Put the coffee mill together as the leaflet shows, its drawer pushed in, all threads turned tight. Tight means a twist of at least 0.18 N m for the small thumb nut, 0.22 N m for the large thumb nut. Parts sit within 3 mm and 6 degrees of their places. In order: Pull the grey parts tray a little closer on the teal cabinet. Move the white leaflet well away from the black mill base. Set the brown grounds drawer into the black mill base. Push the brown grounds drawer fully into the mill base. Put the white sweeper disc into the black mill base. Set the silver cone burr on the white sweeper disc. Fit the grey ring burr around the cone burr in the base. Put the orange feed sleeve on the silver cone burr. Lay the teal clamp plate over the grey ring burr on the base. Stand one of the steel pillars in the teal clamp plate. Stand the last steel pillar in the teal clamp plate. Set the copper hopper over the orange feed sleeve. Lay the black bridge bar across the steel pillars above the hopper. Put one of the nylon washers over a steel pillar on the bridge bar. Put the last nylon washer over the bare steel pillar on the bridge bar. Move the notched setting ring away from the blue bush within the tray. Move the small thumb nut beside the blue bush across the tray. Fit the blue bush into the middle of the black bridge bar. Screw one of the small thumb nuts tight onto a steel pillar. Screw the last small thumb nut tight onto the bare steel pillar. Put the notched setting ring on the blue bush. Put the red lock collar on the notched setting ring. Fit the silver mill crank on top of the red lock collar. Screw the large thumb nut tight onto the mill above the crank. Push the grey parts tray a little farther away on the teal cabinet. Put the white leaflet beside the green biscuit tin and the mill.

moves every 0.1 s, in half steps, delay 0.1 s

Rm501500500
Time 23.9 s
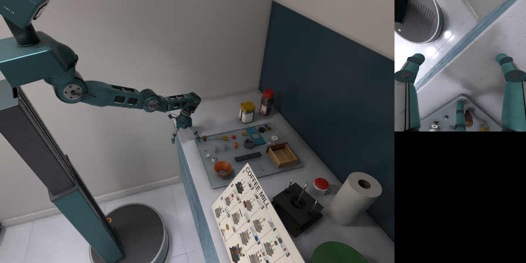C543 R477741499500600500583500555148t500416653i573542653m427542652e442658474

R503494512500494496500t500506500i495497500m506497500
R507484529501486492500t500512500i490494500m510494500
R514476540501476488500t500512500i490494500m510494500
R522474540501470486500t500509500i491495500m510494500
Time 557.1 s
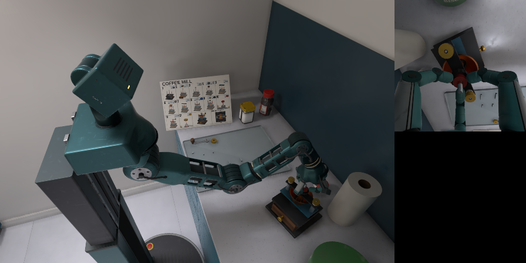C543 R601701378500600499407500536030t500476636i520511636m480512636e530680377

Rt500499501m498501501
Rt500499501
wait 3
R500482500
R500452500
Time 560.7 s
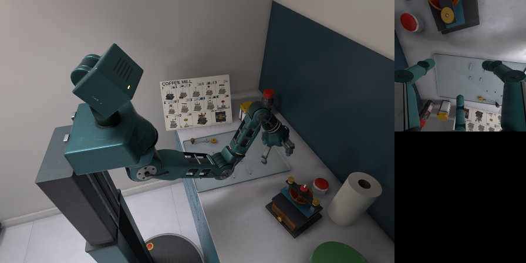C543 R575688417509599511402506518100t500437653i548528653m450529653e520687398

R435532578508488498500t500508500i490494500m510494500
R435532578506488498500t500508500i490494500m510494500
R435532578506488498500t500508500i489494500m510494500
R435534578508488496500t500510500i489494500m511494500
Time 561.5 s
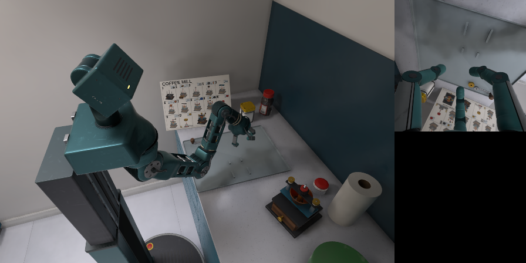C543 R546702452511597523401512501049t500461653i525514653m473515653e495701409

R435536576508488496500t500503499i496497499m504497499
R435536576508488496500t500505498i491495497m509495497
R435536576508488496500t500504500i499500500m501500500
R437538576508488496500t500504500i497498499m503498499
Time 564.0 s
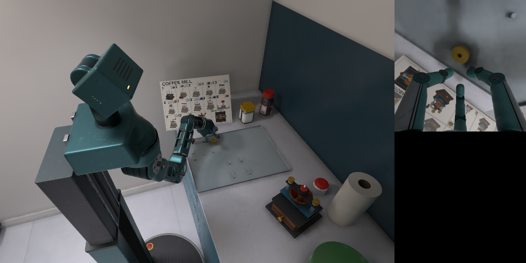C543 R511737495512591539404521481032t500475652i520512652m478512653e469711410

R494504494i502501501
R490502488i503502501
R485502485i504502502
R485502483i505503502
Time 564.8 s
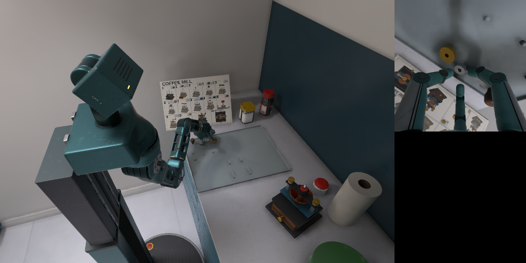C543 R506738490512591539404521481034t500475652i523514653m478512653e467714405

R498498498
R502494502
R502490502
R502488502
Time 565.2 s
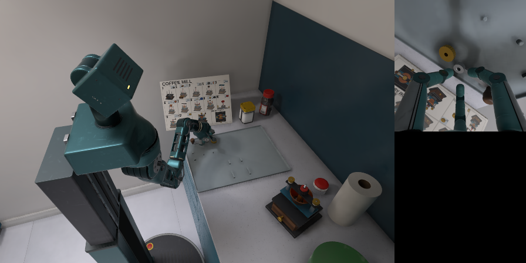C543 R506737490512591539404521481033t500475652i522513653m478512652e467714405

R500486502
R500490500
hold
hold
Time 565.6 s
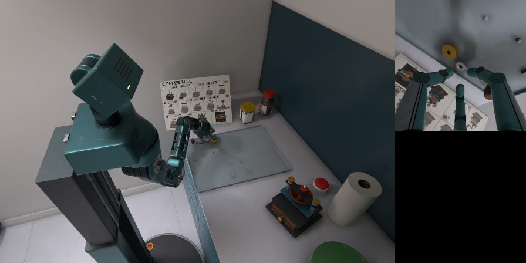C543 R506735490512591539404521481033t500475652i522513653m478512653e467713406

hold
R500488496492500502500
R502478492482500505500
R504480488474502507500
R503488484468502509500
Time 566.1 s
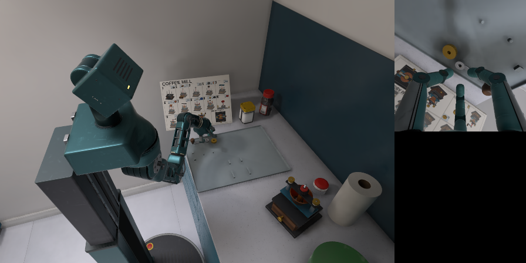C543 R506732488510594531404517479033t500475652i522513653m478512653e468711409

R503490482466502511500
R503490482466502511500
R501492486472502509500
R500494490480500507500
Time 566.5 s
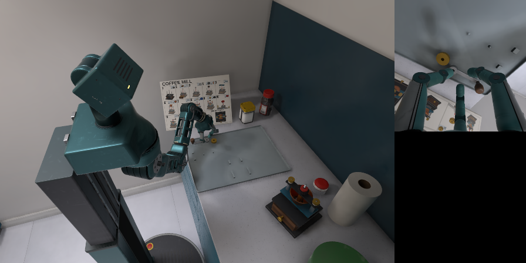C543 R506730484502600507402504478033t500475652i522513653m478512653e471704418

R500496494488500502500
hold
hold
hold
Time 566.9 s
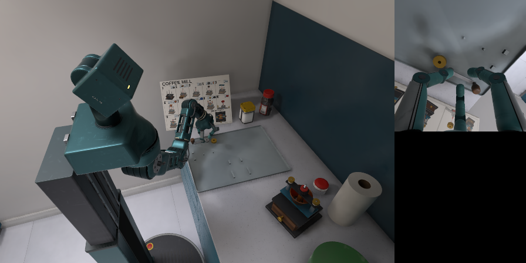C543 R506729483500600500402500479033t500475652i522513653m478512653e473701422

hold
R500498500
R500486500e502486500
R500470500e502468500
R500456500e502456500
R500448498e502454502
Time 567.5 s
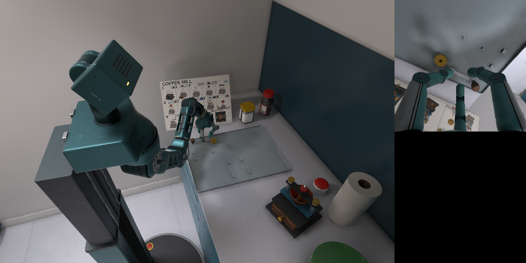C543 R506726483500600500402500479033t500475652i522513653m478512653e473698422

R500450498e502456504
R500454500e502458502
R500458500e502458502
R500460500e500458500
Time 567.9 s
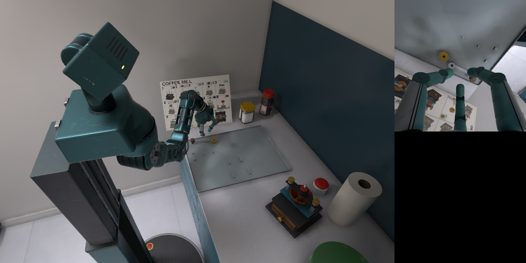C543 R506715483500600500402500479033t500475652i522513653m478512653e473688423

R500462500e500458500
R500460500e500458500
R500460500e500458500
R500470500e500462496
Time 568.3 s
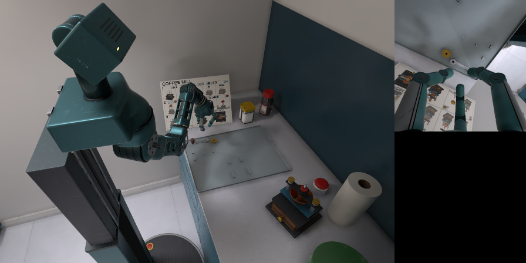C543 R506706483500600500402500479033t500475652i522513653m478512653e473679422

R500486500e500478496
hold
hold
hold
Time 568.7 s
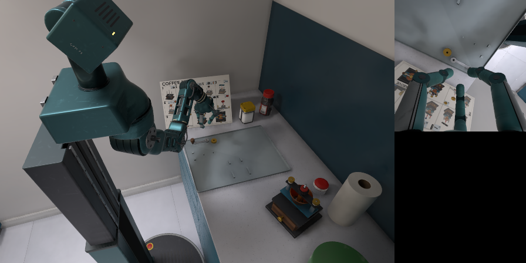C543 R506702483500600500402500479033t500475652i522513653m478512653e473674422

hold
R496510494506508498500
R490522490512516494500
R484532489514520491500
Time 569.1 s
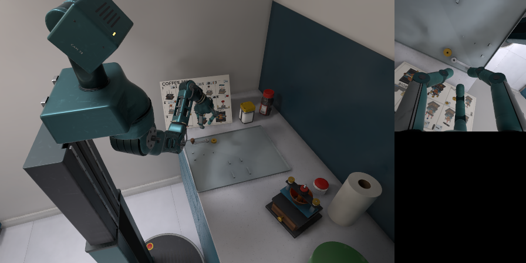C543 R506704482502600503402502483033t500475652i522513653m478512653e472675421

R481536487516524489500
R481540487518526487500
R481542487518526487500
R481540487518524489500
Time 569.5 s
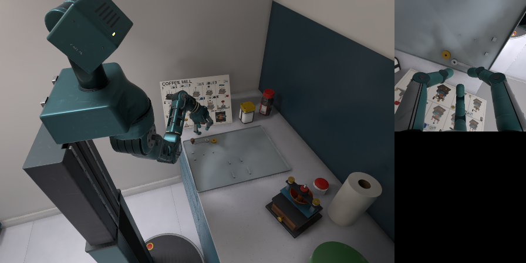C543 R502712480512598514401512502033t500475652i522513653m478512653e467682413

R481540487518524489500
R481542487518524489500
R481544487518524489500
R486540489514518491500
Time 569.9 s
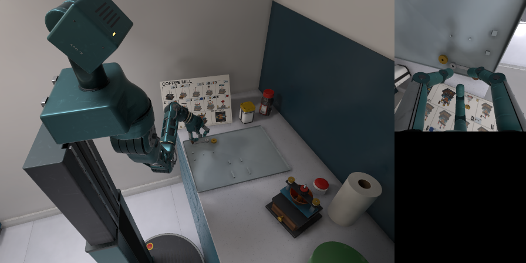C543 R498721477523594524404518522033t500475652i522513653m478512653e461687405

R492534492510514494500
R496520498506508498500
hold
R500502500
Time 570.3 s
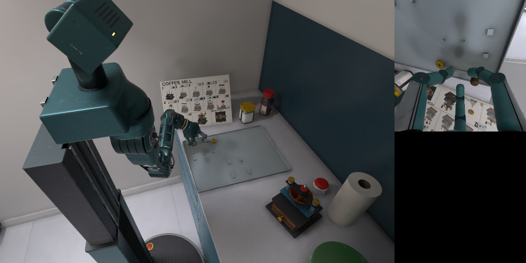C543 R497727476529591528407520531033t500475652i522513653m478512653e459689401

hold
hold
hold
R506498506496492500500i499499499m501500500
R510498512492482502500
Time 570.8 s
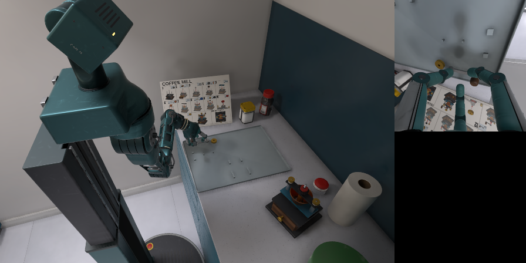C543 R497727476529592528407520530033t500475652i522513653m478512653e459689401

R515500515488474504500i499499500
R517500517486470507500
R519500519486470507500
R519502519486470505500
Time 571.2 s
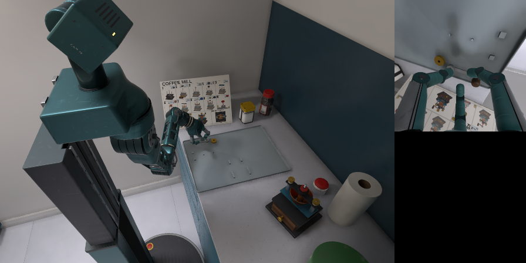C543 R500727480520595524402518510032t500475652i521512653m479512652e461688403

R517502519486470505500
R517500519486470507500
R517502519486470507500
R517502517486470505500
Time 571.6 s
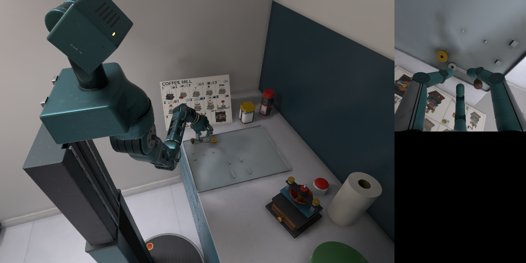C543 R504727484511598517402514485032t500475652i521512653m479512652e465685407

R517502517486468505500
R517502519486468507500
R515502519486470507500
R515502517486472507500
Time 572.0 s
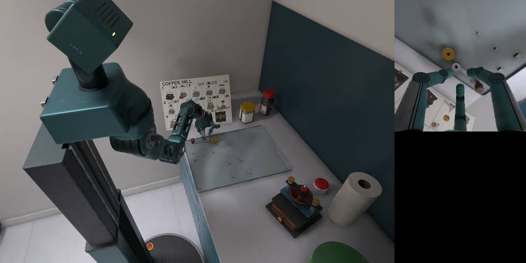C543 R507728488504600507408506461032t500475652i521512653m479512652e470681413

R513504514490476504500
R508502510494484504500
R504502506496492502500
R502500502498496500500
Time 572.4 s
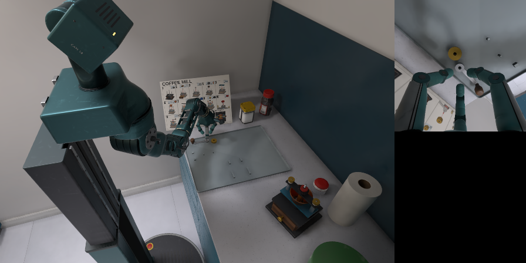C543 R509729490500600500415500447032t500475652i521512653m479512652e474677418

hold
hold
hold
R500520500
R500538500
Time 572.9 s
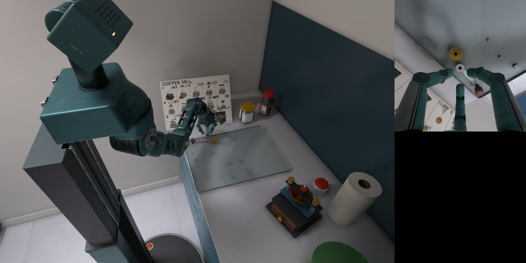C543 R509729490500600500416500446032t500475652i521512653m479512652e474676418

R500542500
R500538500502500500500
R500536500
R500532498
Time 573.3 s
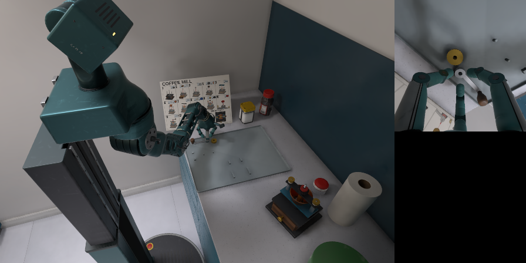C543 R509738490500600500416500446032t500475652i521512653m479512652e474676418

R500518500
hold
hold
Rt500502500i498499500m502499500
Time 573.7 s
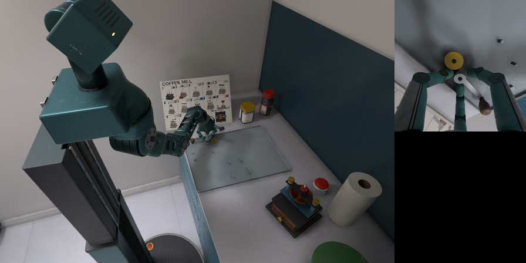C543 R509742490500600500416500446032t500475652i521512652m479512652e474676419

Rt500504500i496498500m504498500
Rt500504500m504498500
Rt500504500i496498500m504498500
Rt500504500i496498500m504498500
Rt500504500i496498500m504497500
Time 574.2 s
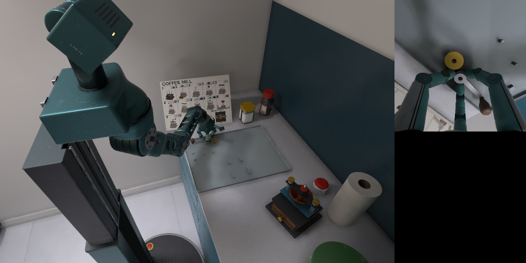C543 R509742491500600500416500446024t500480652i517510652m482510652e474676419

Rt500501500i499499499m502499499
Rt500509496i487493493m513493493
Rt500518490i476486484m524486484
R500504498t500524486i470483478m530483478
hold
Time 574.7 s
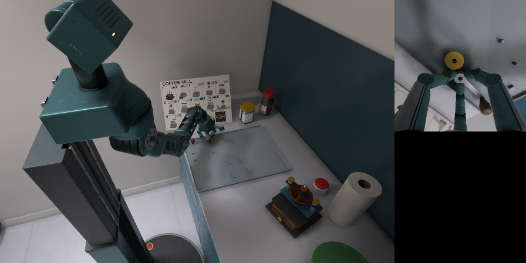C543 R509742491500600501416500446019t500482652i515509652m485509652e474676419

hold
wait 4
R500500500
R500486500
R502466498
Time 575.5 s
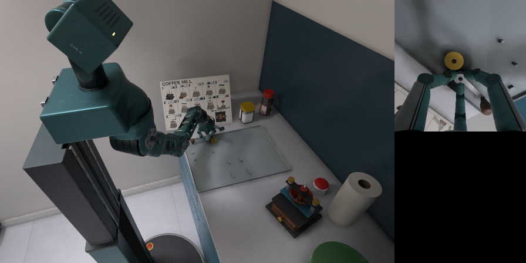C543 R509742490500600500416500446018t500483651i515509651m485509651e474676418

R511442486500502500500
R525428467500506500500
R542430448500512500500
R554440434500514500500
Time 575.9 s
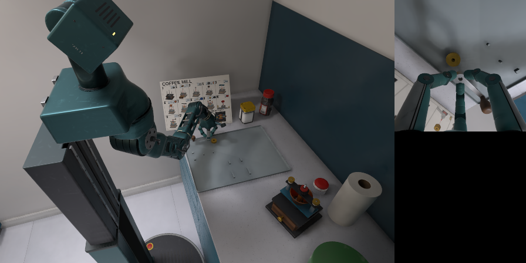C543 R512731487500600501415500448017t500483651i515509651m485509651e474678415

R561448426498516500500
R563454424498516500500
R563458424498516500500
R563462422498516502500
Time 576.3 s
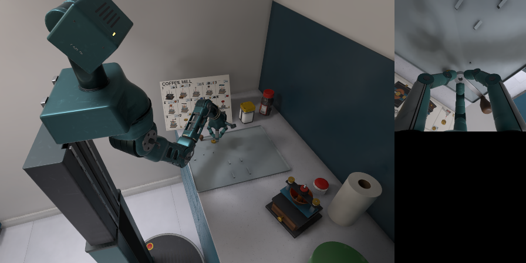C543 R524719471500600501409501458017t500483651i515509651m485509651e479682408

R565462420498516502500
R567464419500516500500
R565464422500516500500
R565464422498516500500
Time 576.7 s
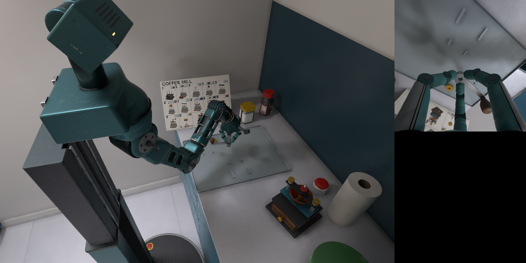C543 R539711454500600501405500470017t500483651i515509651m485509651e485683402

R565464422498516500500
R565466422498516500500
R565466422498518500500
R565464420500518500500
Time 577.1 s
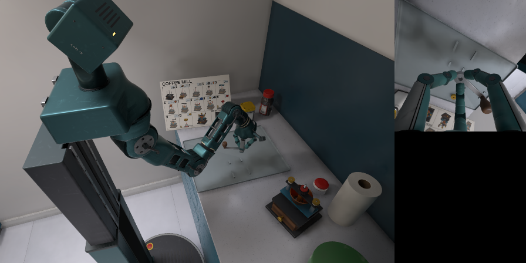C543 R553703437500600500402500481017t500483651i515509651m485509651e493681397

R565466420500516500500
R565466420500516498500
R565466422498516500500
R565466422498516500500
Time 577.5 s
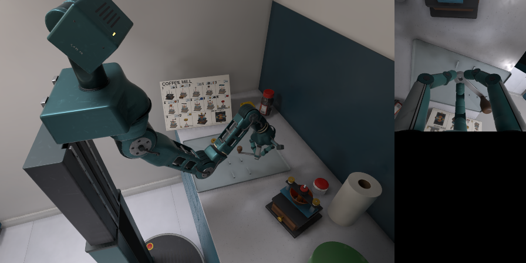C543 R567696419500600501400500494017t500483651i515509651m485509651e503678392

R565466422500516500500
R565466420500516500500
R565466420500516498500
R565468420500518498500
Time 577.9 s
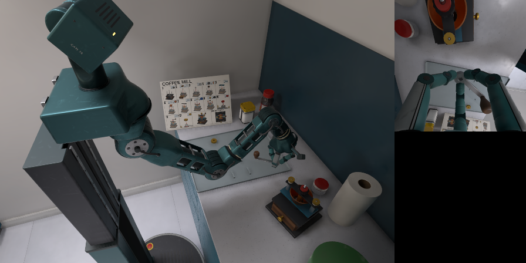C543 R582688402499600501400499507017t500483651i515509651m485509651e515671386

R565468420500518500500
R563470424500518500500
R552480436498516498500
R538488453498512498500
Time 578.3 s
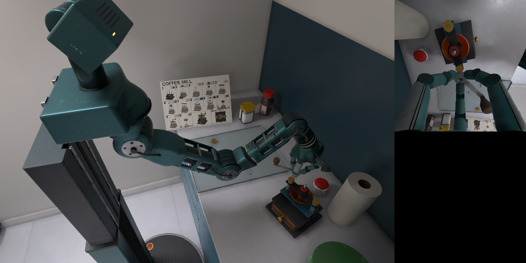C543 R596682384499600501402499520017t500483651i515509651m485509651e525661378

R521494475
R508498492
hold
hold
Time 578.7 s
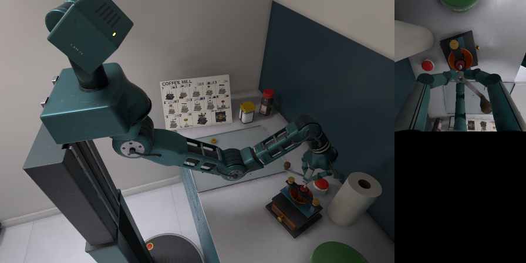C543 R601680378500600500403500525017t500483651i515509651m485509651e528657375

R500500500500502500500
hold
R500498500
hold
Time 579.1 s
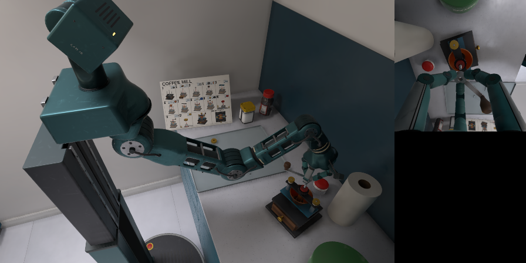C543 R602680377500600500403500526017t500483651i515509651m485509651e528657375

hold
hold
R500514500506500504500
R500528498510500508500
R500534496
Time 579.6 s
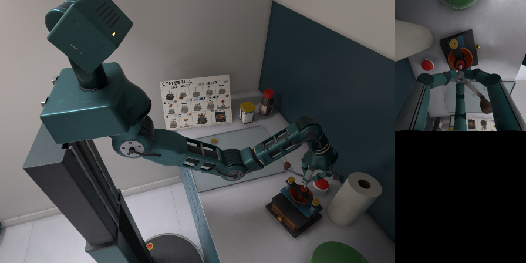C543 R601682378498600503403498526017t500483651i515509651m485509651e528657375

R500532498502500502500
R498528500
R500522500
R500522500
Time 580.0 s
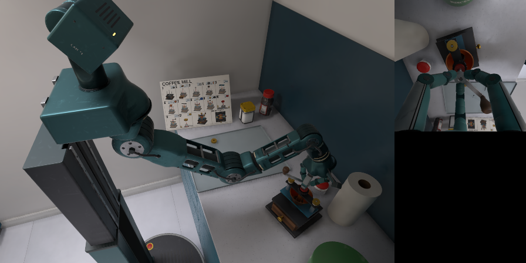C543 R601689377496600505404495526017t500483651i515509651m485509651e527659373

R500524500
R500526500
R500522500i471485480m529484479
R500514500
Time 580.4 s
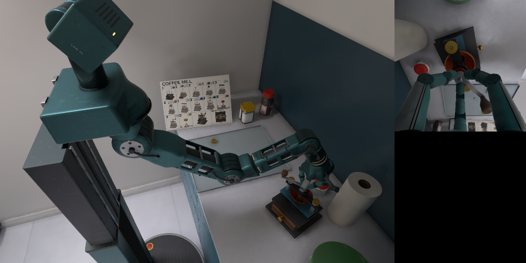C543 R601694377496600505404495526017t500483651i515509651m485509651e526661373

R498504500
hold
hold
Rt500517491i477488486m523488486
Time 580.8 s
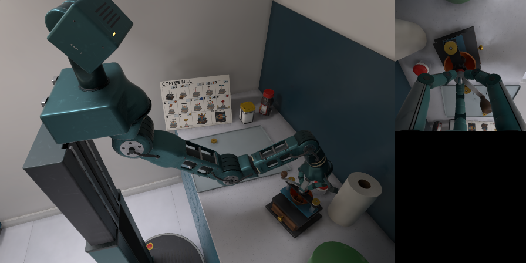C543 R601695378497600505404496526017t500483651i515509651m485509651e525662373

Rt500506497i492496496m508495496
Rt500499500i501500500m499500500
Rt500499500
Rt500498500i501501500m499501500
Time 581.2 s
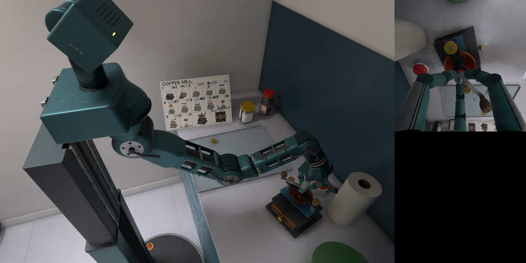C543 R601695378497600505404496526021t500482651i516509652m483510652e525662373

Rt500498500i502501500m499501500
Rt500494500i505503500m495503500
Rt500488500i511506500m489506499
Rt500488501i511506501m489506500
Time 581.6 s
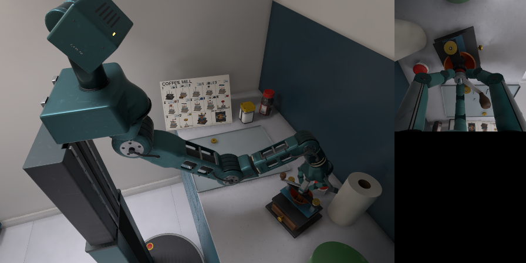C543 R601695377496600505404495526029t500477652i519511652m480512652e525661373

R500500500t500491501
hold
Ri502501500
hold
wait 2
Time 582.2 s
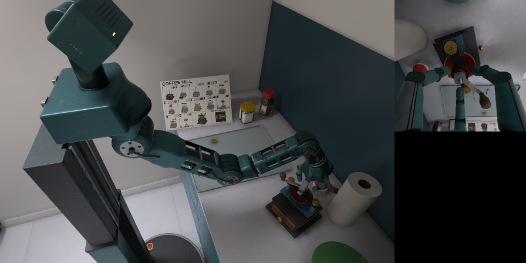C543 R601695377496600505404495526051t500466653i529517653m471517652e525661373

hold
R500496500
R500474500496500496500
R498452506492500492500
R491450528
R484462551496500498500
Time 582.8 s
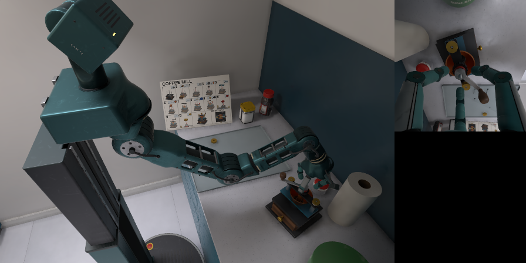C543 R601690378499600502403499526051t500466653i529517653m471517652e525661374

R479480571
R477494581
R477506579
R481512569
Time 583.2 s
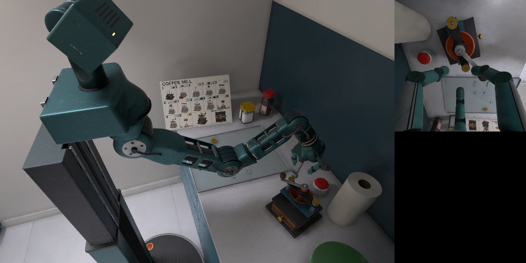C543 R597685392501600500403501526051t500466653i529517653m471517652e524660383

R487520540
R495528514
R498530500
R498524496
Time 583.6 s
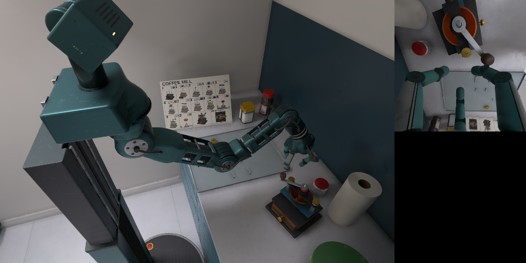C543 R594689401500600500403500526051t500466653i529517653m471517652e522662388

R490512490
R481502485
R475500477
R475500467
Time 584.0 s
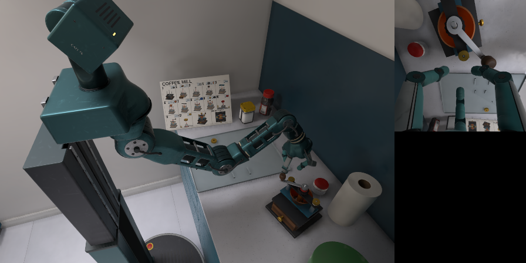C543 R592692400500600500403500526051t500466653i529517652m471517652e519666386

R474502457
R478500453
R484500451
R490500448
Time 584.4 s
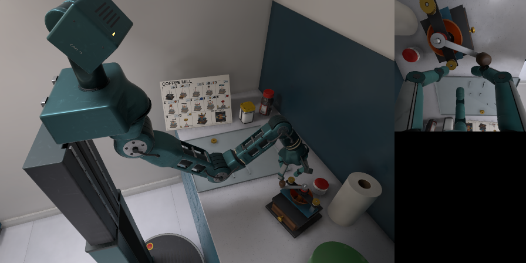C543 R587692391501600500403501526051t500466653i529517652m471517652e516671382

R496500448
R504500448
R512500448
R516500449
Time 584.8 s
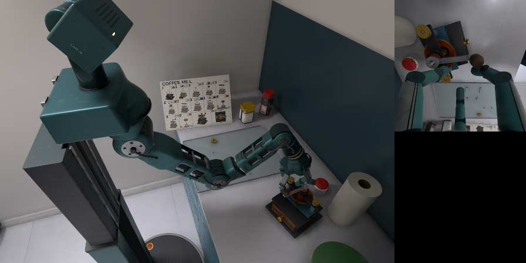C543 R586692380501600500403500526051t500466653i529517652m471517652e515672376

R524500453
R530500457500500500500
R535500463
R539500467
